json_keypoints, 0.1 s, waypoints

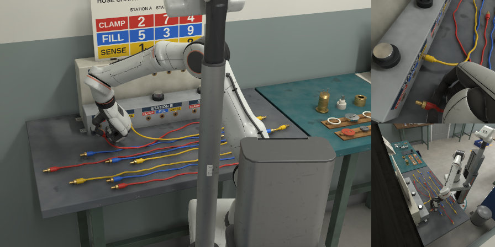R 477 485 28, 20 51 -84, 25 -85 -46, 0, tips 24 52 153, 27 82 155, 9 64 89, -14 61 79, -32 59 72. Base. Camera -1028 272 926, 87 -5 -49, -5 -100 2
{"arm": {"points": [453.2, 423.1, 128.2, 474.3, 493.1, 32.4, 479.2, 476.1, 23.2], "thumb": [24.3, 52.4, 153.3], "index": [26.8, 81.9, 155.4], "middle": [9.3, 64.0, 89.2], "ring": [-14.1, 60.7, 79.2], "little": [-31.6, 59.2, 71.9]}, "base": [0.0, 0.0, 0.000]}

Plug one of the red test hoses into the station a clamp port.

{"arm": {"points": [456.5, 425.8, 128.6, 477.6, 495.3, 32.6, 482.1, 478.2, 23.3], "thumb": [27.8, 67.2, 146.9], "index": [28.9, 67.5, 147.6], "middle": [9.3, 64.0, 89.1], "ring": [-14.3, 60.9, 79.0], "little": [-31.1, 59.3, 71.7]}, "base": [-0.2, -0.1, 0.000]}
